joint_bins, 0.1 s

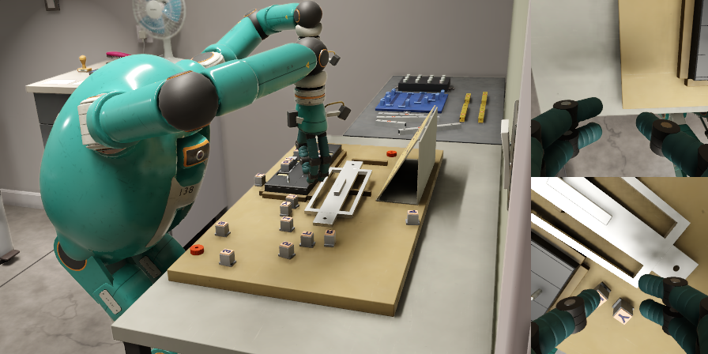R joints 125 62 -76 106 109 -91 124, 470 -105 110, -2 3 -100, 62 -78 -4, 31, tips 0 -25 146, 12 23 146, -12 24 147. L joints 124 115 -75 132 -64 97 -49, 339 347 137, 1 0 -100, -10 -99 0, 27, tips 0 22 145, 12 -22 146, -12 -22 146. Torso joints 376. Base. Camera 806 -1202 539, -34 87 -36, 94 35 -6

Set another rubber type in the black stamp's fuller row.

127 137 124 122 127 128 132 63 128 128 128 128 128 128 128 128 128 128 128 128 128 128 129 128 55 128 128 128 128 128 128 128 128 128 127 128 128 128
